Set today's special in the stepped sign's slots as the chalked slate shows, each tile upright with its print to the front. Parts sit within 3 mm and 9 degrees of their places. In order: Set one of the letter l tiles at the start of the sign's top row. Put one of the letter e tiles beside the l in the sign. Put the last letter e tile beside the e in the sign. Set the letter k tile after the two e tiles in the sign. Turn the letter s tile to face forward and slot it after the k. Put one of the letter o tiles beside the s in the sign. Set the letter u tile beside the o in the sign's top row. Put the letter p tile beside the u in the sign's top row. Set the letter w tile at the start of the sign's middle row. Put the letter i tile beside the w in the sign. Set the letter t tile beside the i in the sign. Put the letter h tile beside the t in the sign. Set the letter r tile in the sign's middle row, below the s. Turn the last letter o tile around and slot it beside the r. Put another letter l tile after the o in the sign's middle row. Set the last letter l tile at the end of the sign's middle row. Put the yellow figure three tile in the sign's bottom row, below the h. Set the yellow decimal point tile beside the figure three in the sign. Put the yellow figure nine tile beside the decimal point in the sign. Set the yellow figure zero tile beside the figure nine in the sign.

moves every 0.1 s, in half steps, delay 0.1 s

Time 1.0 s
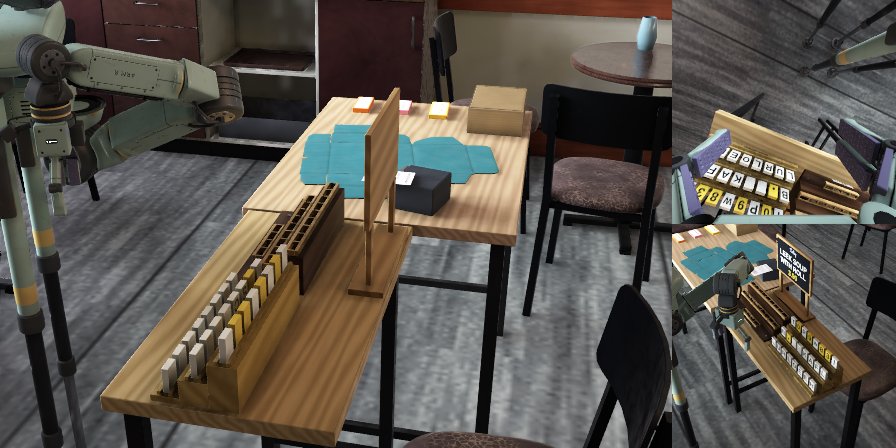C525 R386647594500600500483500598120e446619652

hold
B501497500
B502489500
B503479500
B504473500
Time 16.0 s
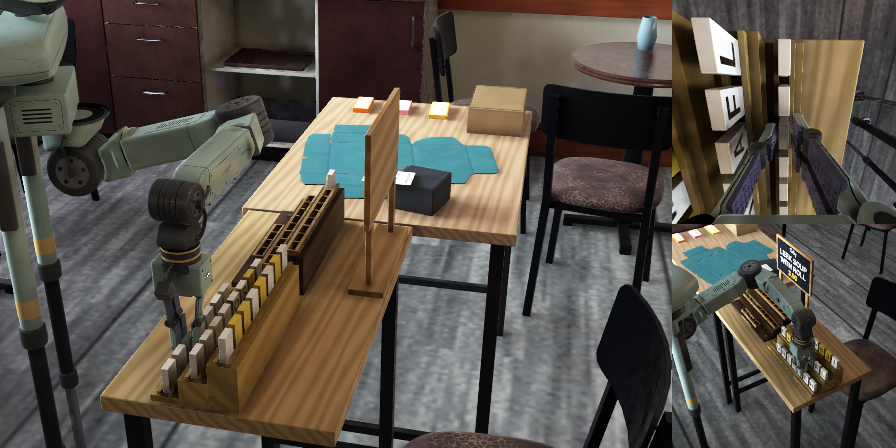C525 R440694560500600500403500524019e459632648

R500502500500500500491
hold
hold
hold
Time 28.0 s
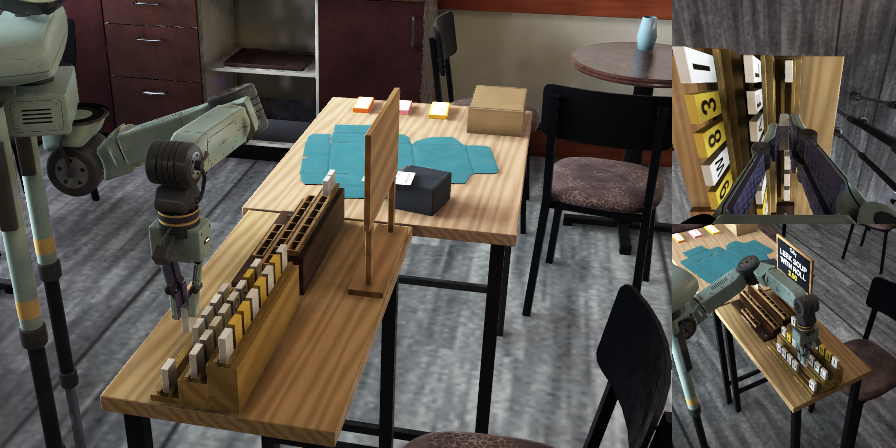C525 R443677560501600499403501524012e457625649

R545484598
R545490598
R545492598
R546492600
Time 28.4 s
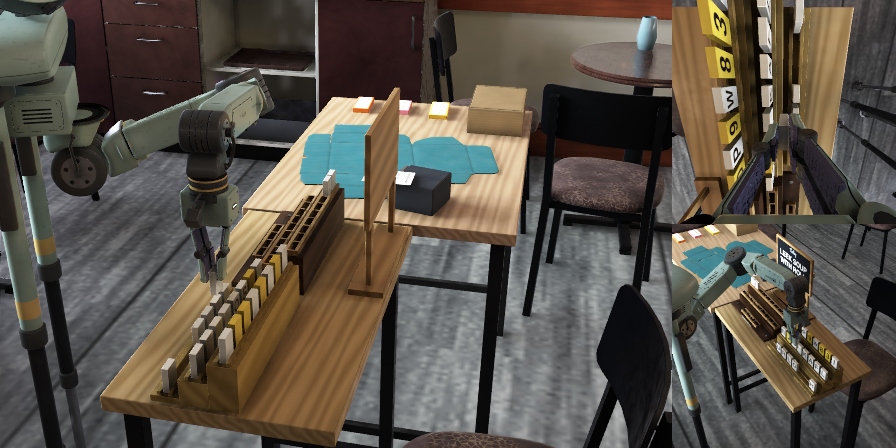C525 R452672581501600499403501524012e458624670

R546492600
R543492596e485520585
R546490600
R547490601
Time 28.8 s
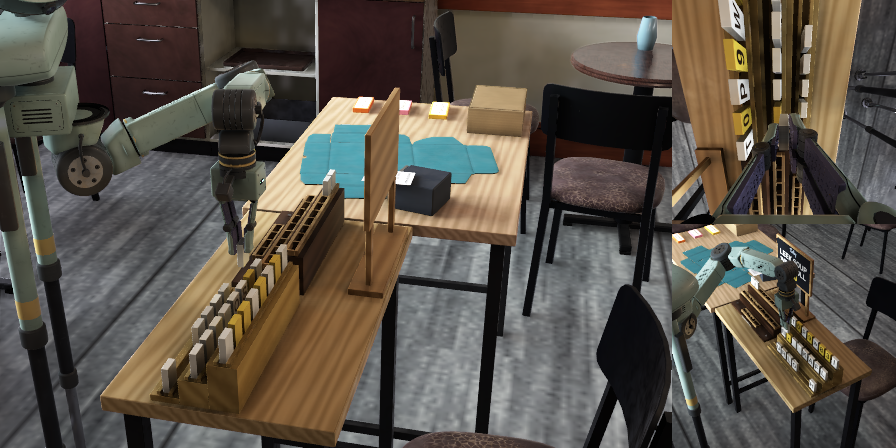C525 R462670602500600499403501524012e455627691

R546490600
R543492599
R543492596e452486568
R545490598e449480563
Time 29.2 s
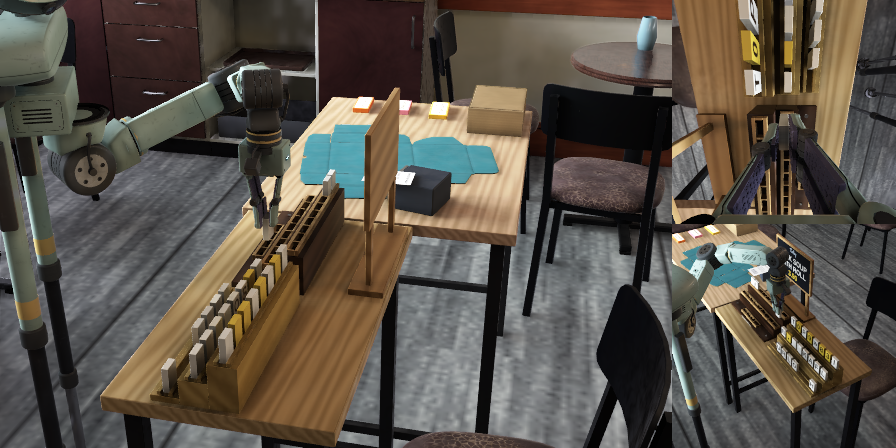C525 R471668625500600499403500524012e448631709

R543488596
R546490600
R545492598e453484544
R545492598e454478538
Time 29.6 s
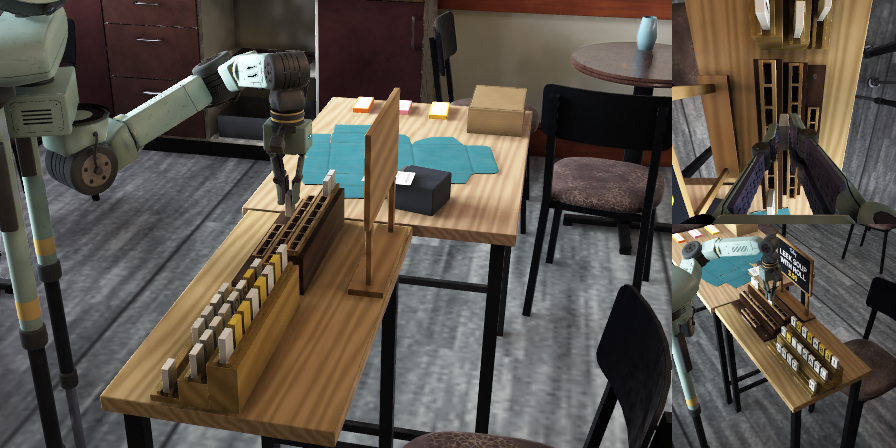C525 R481666646500600499403500524012e438630722

R545492598
R542500592
R538506583
R529514567
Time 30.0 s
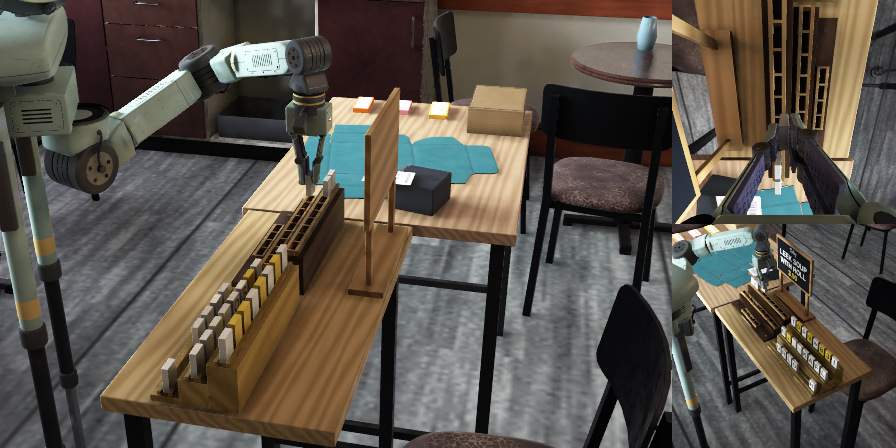C525 R491665667500600499403500524012e430629729

R523524546e485502513
R513530525e484490508
R504526507e490490503
R500518500
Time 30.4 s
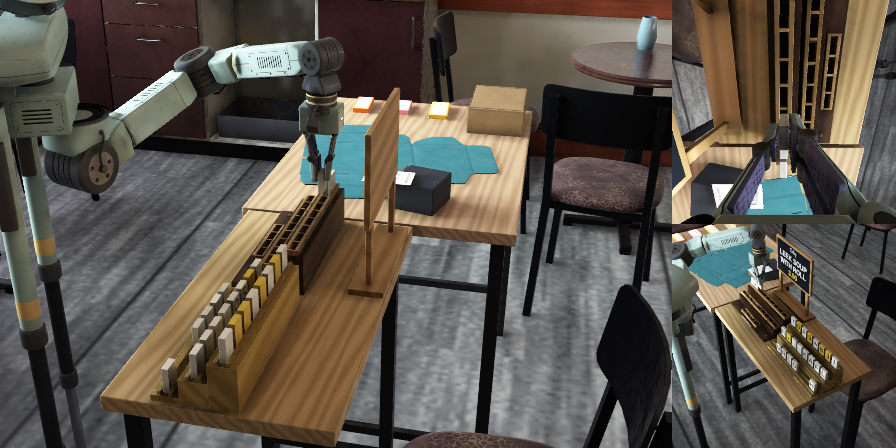C525 R496670679500600500403500524012e426630733

R499512498
R500506500
hold
hold
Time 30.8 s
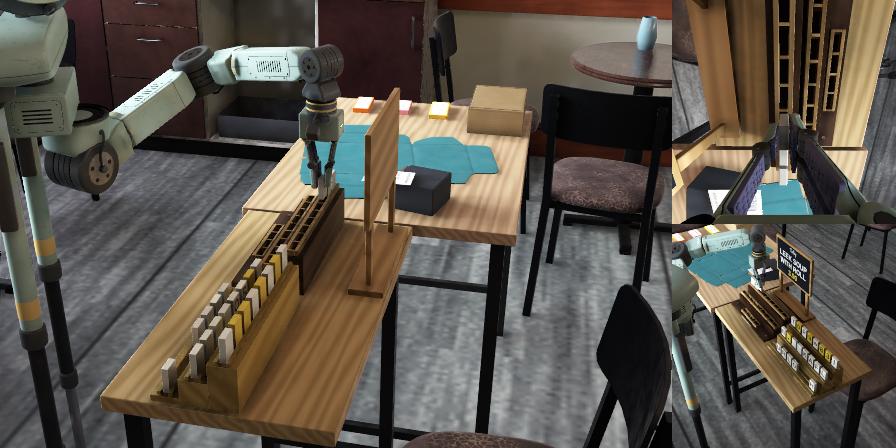C525 R495672679500600500403500524012e426630733

hold
R499504498
R500508500
R500514500
R500518500
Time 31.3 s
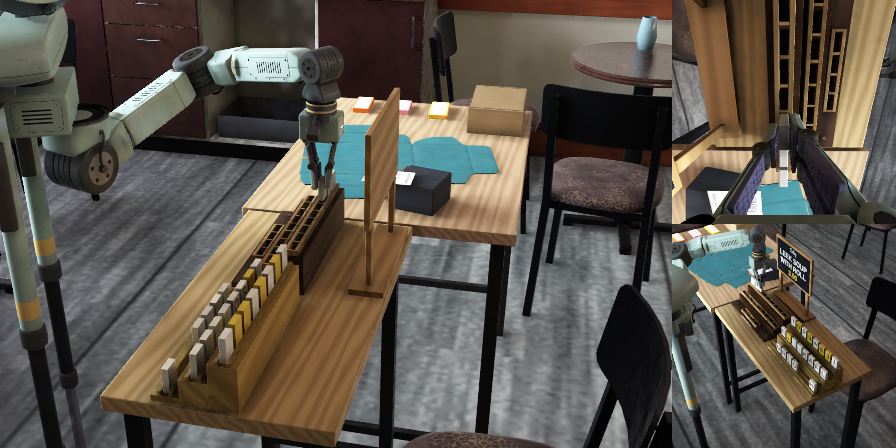C525 R495673678500600500403500524012e426631733

R500516500
R500512500
hold
R500502500
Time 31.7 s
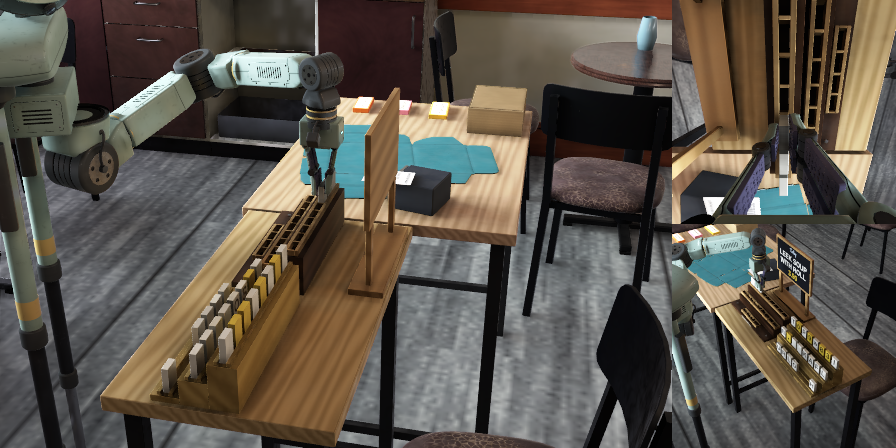C525 R496677678500600500403500524012e426632734

hold
hold
R500500500500500500507
hold
hold
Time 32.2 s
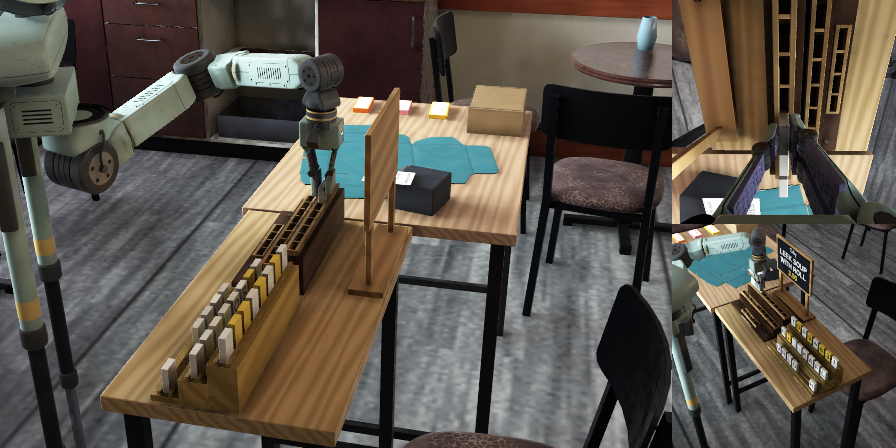C525 R496677678500600500403500524012e426632734

hold
hold
hold
R500490500
R499478498
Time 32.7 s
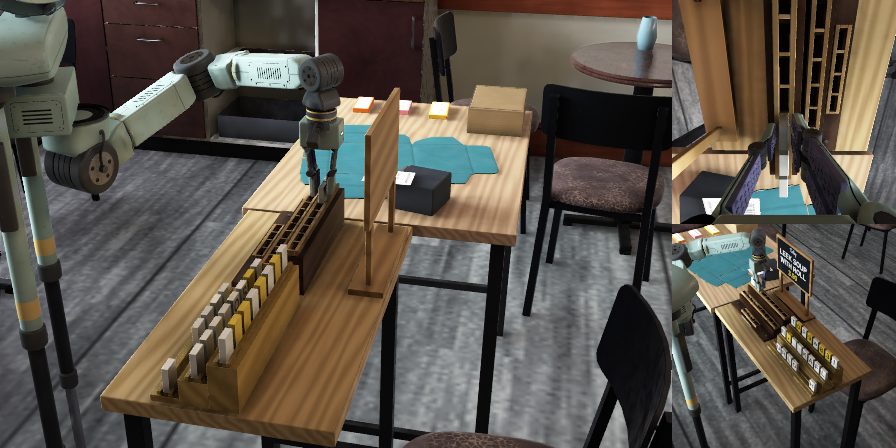C525 R496677678500600500403500524019e426632734

R496464493
R493458479
R484460456
R474470431
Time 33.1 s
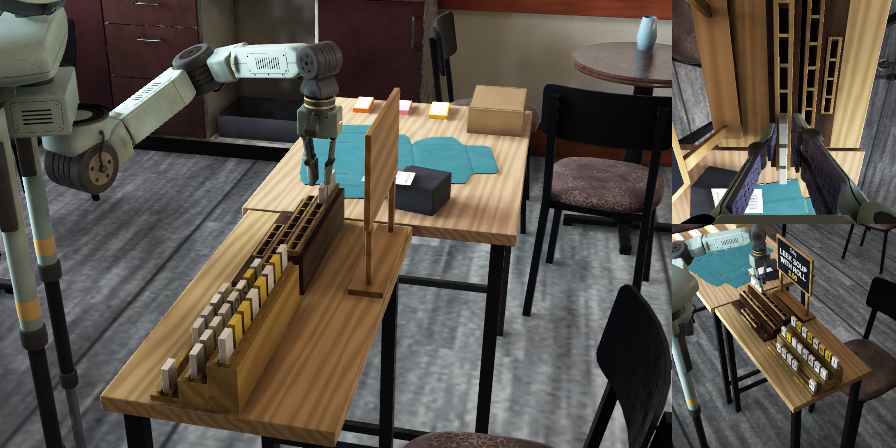C525 R494669675500600500403500524019e426629732

R467482410
R465492404
R464500403
R463502398
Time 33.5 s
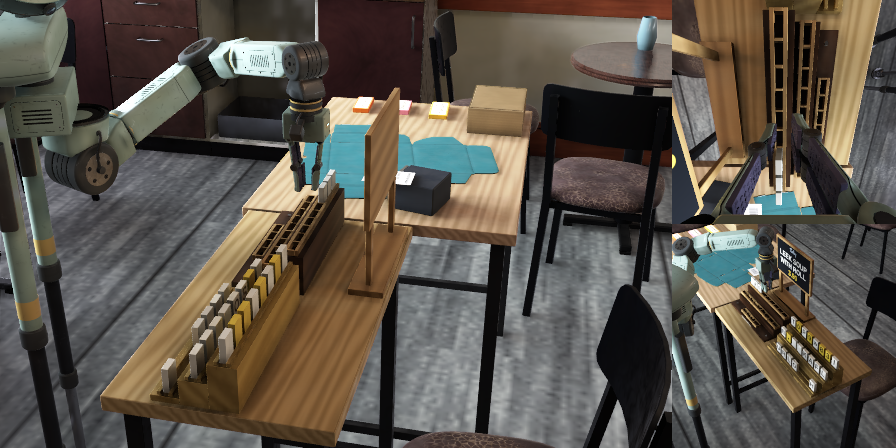C525 R487666656500600500403500524019e431624726

R465504402
R464506403
R463506401e542500444
R463504398e550514438
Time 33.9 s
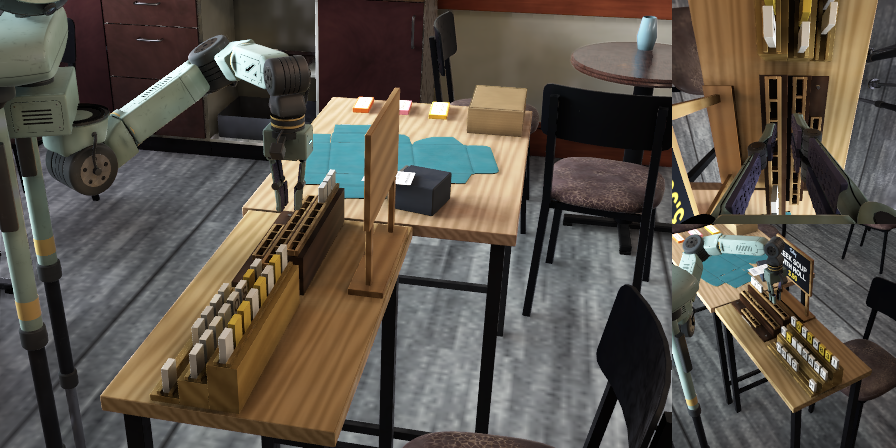C525 R479667634500600500403500524019e438620715

R465504402e545508435
R464504400
R463504401
R463504401e539516418
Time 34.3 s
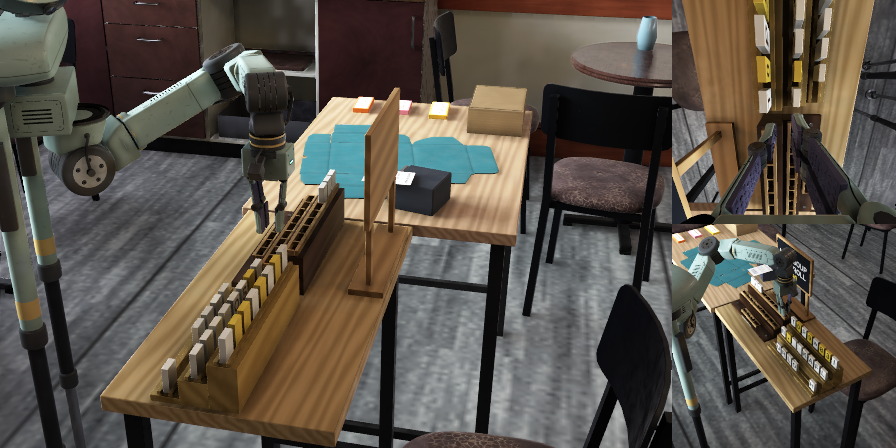C525 R471667612500600501403500524019e448621700

R464504400e538522414
R464506400
R465506402
R464508403
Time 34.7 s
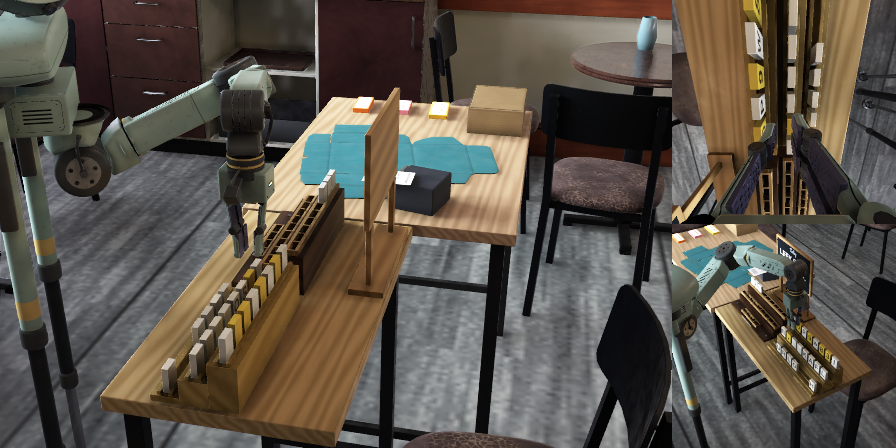C525 R463669590500600501403500524019e455622681

R467512410
R471518420
R477526438
R486532457
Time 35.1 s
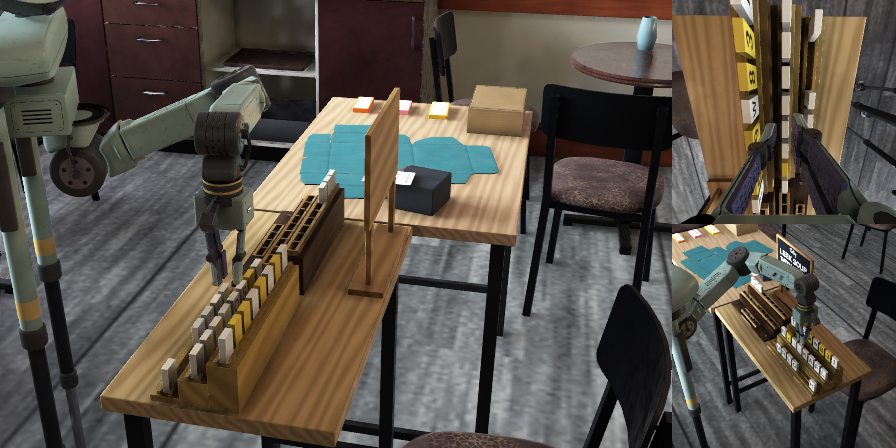C525 R456672571500600500403500524019e456622662

R493530479
R498526494
R500518500
R500512500
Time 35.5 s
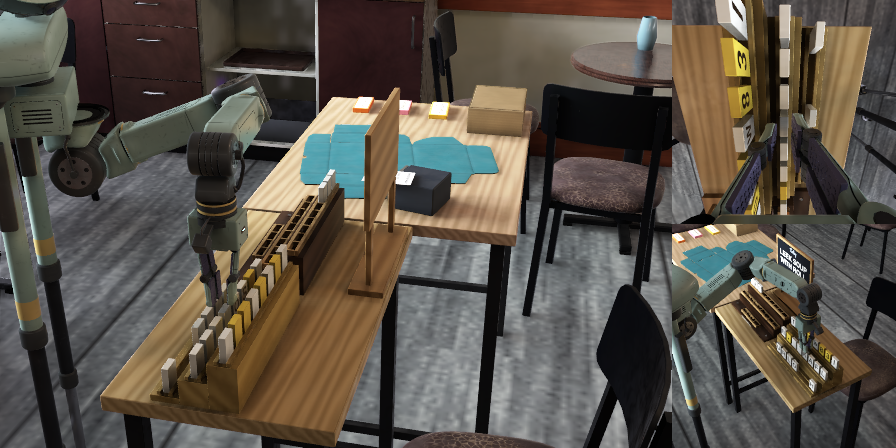C525 R455678567500600500403500524019e457624656

hold
hold
R501500502
hold
R500500500
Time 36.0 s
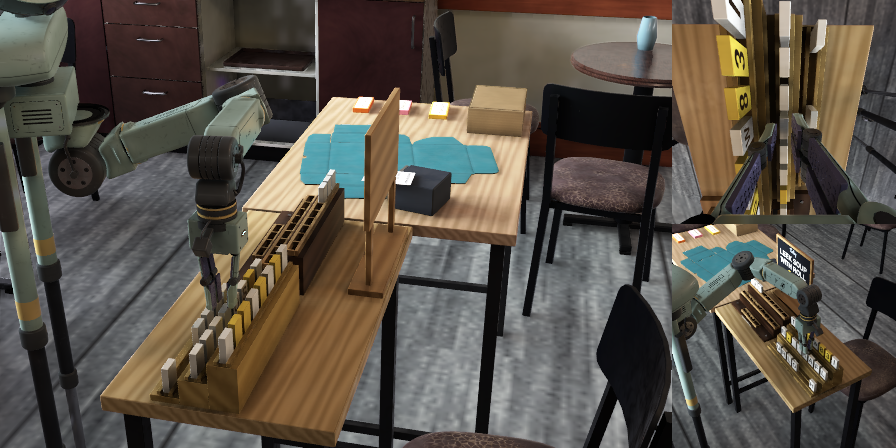C525 R455679567500600500403500524019e458625657

hold
R500504500
R500512500
R500522500
R500528500
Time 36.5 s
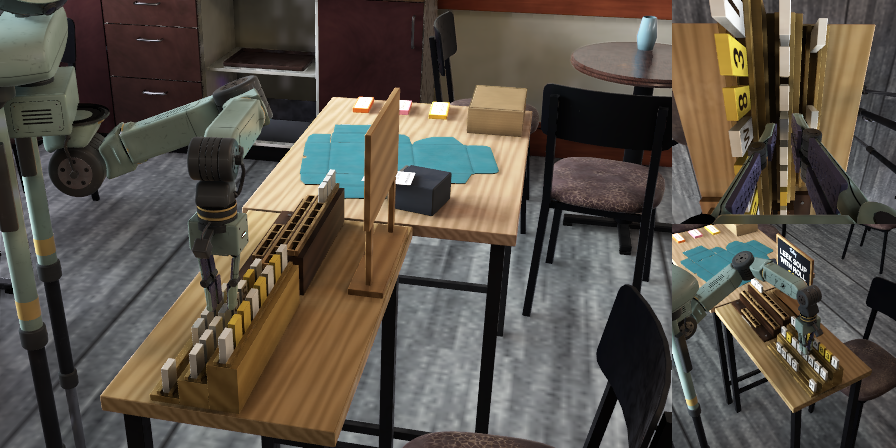C525 R455680567500600500403500524019e458626657

R500524500
R500516500
R500508500
hold
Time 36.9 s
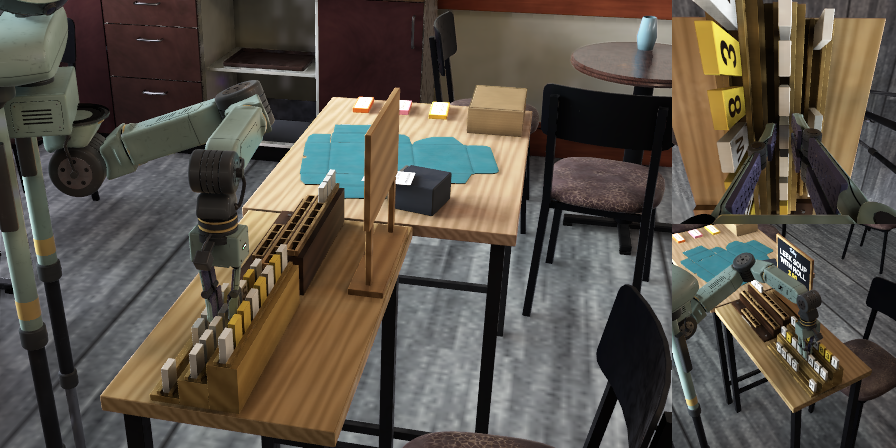C525 R455685567500600500403500524019e459628657

hold
R500500500500500500491
hold
hold
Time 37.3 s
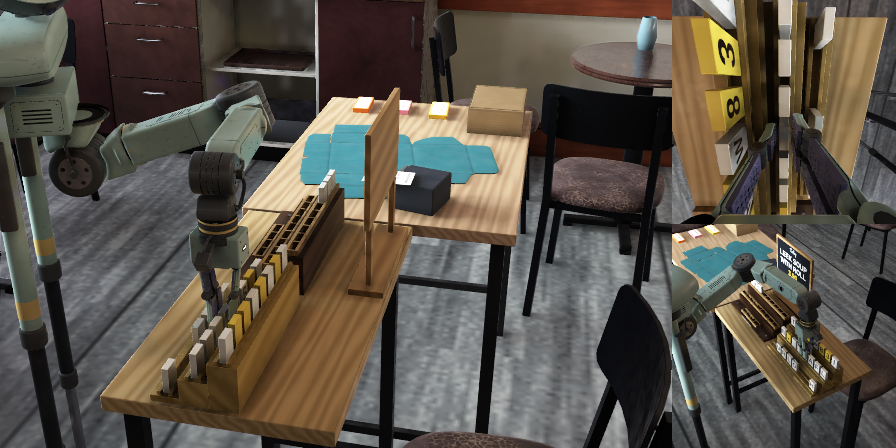C525 R455686567500600500403500524017e459628657

hold
hold
hold
R500490500500500500497
R500478500
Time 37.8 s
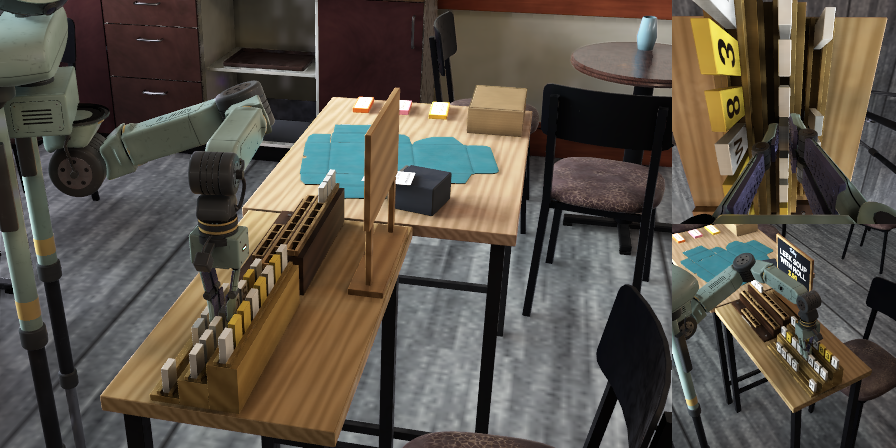C525 R455686567500600500403500524012e459628657

R500462500
R500448503
R505434512
R510428528
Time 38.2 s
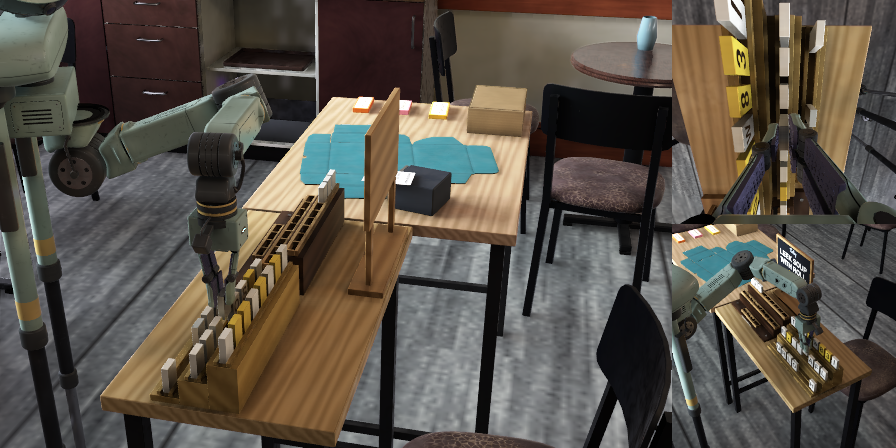C525 R455676567500600500403500524012e457624657

R522440557
R531458581
R536476594
R538488596
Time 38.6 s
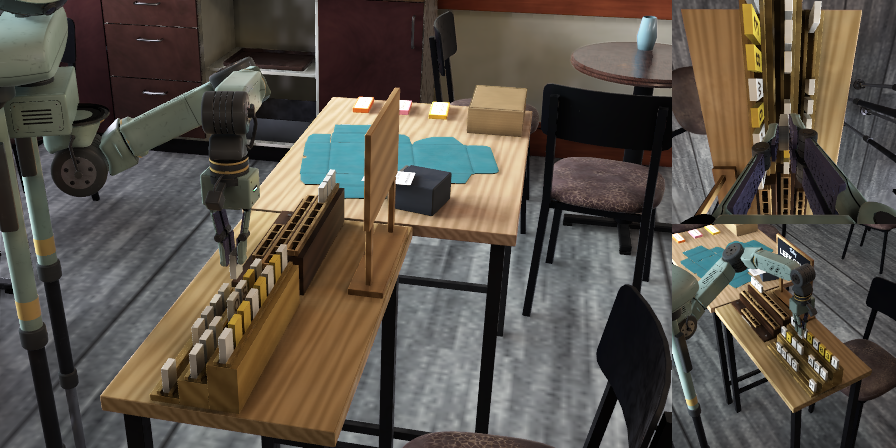C525 R460664581501600499403501524012e455619668

R537496599
R536500600
R536500597
R537500599
